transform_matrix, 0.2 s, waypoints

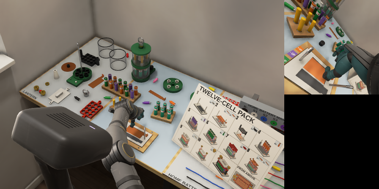R 629 261 876, -2 -2 -100, 97 -25 -1, 26, tips 13 13 91, 13 66 92, 5 37 60. Base. Camera -320 -98 2029, 68 24 -69, 34 -94 0
matrix: 0.247 0.969 -0.016 0.629 0.969 -0.247 -0.024 0.261 -0.027 -0.010 -1.000 0.876; gripper: 0.026; thumb: 0.013 0.013 0.091; index: 0.013 0.066 0.092; middle: 0.005 0.037 0.060
base: 0.000 0.000 0.000

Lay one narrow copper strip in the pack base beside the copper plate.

matrix: 0.164 0.986 -0.021 0.610 0.984 -0.165 -0.069 0.254 -0.071 -0.009 -0.997 0.946; gripper: 0.018; thumb: 0.014 0.018 0.091; index: 0.014 0.061 0.092; middle: 0.005 0.037 0.062
